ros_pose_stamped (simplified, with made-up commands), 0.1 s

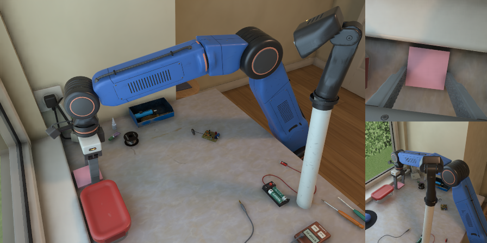R 411 729 765, 1 10 -99, 100 -1 1, 75. Camera -206 752 1418, 68 -38 -63, -48 -88 1
pose: {position: {x: 0.4112, y: 0.7290, z: 0.7653}, orientation: {x: -0.710, y: -0.702, z: -0.039, w: 0.034}}
gripper: {position: 0.0753}

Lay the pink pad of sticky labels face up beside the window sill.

pose: {position: {x: 0.4108, y: 0.7292, z: 0.7632}, orientation: {x: -0.711, y: -0.701, z: -0.039, w: 0.034}}
gripper: {position: 0.0943}
